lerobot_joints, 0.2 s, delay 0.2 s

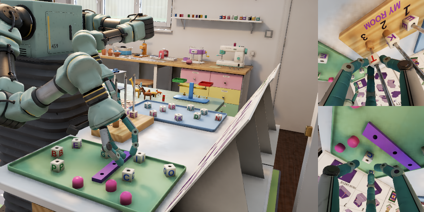R joints 38 31 -9 93 75 -117 -50, 618 -360 68, 49 8 -87, -16 99 0, 33, tips 0 -39 147, 15 8 146, -15 9 147. L joints 92 -8 -102 106 97 -111 63, 434 -135 110, 50 0 -86, 1 100 1, 21, tips 0 31 148, 11 -6 148, -9 -6 148. Torso joints 343. Base. Camera 959 -946 395, -38 88 -28, 91 41 5
{"right_j1.pos": 38.0, "right_j2.pos": 30.6, "right_j3.pos": -9.4, "right_j4.pos": 92.5, "right_j5.pos": 74.7, "right_j6.pos": -116.6, "right_j7.pos": -49.6, "right_grip.pos": 23, "right_thumb_x.pos": 0.0, "right_thumb_y.pos": -39.3, "right_thumb_z.pos": 146.7, "right_index_x.pos": 15.0, "right_index_y.pos": 8.2, "right_index_z.pos": 146.5, "right_middle_x.pos": -14.7, "right_middle_y.pos": 8.6, "right_middle_z.pos": 146.7, "left_j1.pos": 91.5, "left_j2.pos": -8.1, "left_j3.pos": -101.5, "left_j4.pos": 106.4, "left_j5.pos": 96.7, "left_j6.pos": -111.3, "left_j7.pos": 62.5, "left_grip.pos": 14, "left_thumb_x.pos": 0.0, "left_thumb_y.pos": 31.1, "left_thumb_z.pos": 148.1, "left_index_x.pos": 10.7, "left_index_y.pos": -6.3, "left_index_z.pos": 147.7, "left_middle_x.pos": -9.5, "left_middle_y.pos": -6.2, "left_middle_z.pos": 147.7, "t1.pos": 343.2, "forward.pos": 0.0, "left.pos": 0.0, "turn_left.pos": 0.0}

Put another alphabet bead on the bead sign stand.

{"right_j1.pos": 37.8, "right_j2.pos": 30.6, "right_j3.pos": -9.4, "right_j4.pos": 92.6, "right_j5.pos": 74.5, "right_j6.pos": -116.4, "right_j7.pos": -49.7, "right_grip.pos": 23, "right_thumb_x.pos": 0.0, "right_thumb_y.pos": -39.1, "right_thumb_z.pos": 146.6, "right_index_x.pos": 14.3, "right_index_y.pos": 8.3, "right_index_z.pos": 146.4, "right_middle_x.pos": -13.9, "right_middle_y.pos": 8.7, "right_middle_z.pos": 146.7, "left_j1.pos": 87.5, "left_j2.pos": -8.2, "left_j3.pos": -103.6, "left_j4.pos": 105.3, "left_j5.pos": 92.1, "left_j6.pos": -110.6, "left_j7.pos": 62.3, "left_grip.pos": 4, "left_thumb_x.pos": 0.0, "left_thumb_y.pos": 21.3, "left_thumb_z.pos": 145.2, "left_index_x.pos": 8.0, "left_index_y.pos": 0.0, "left_index_z.pos": 145.2, "left_middle_x.pos": -7.0, "left_middle_y.pos": 0.3, "left_middle_z.pos": 145.2, "t1.pos": 345.0, "forward.pos": 0.1, "left.pos": 0.0, "turn_left.pos": 0.0}
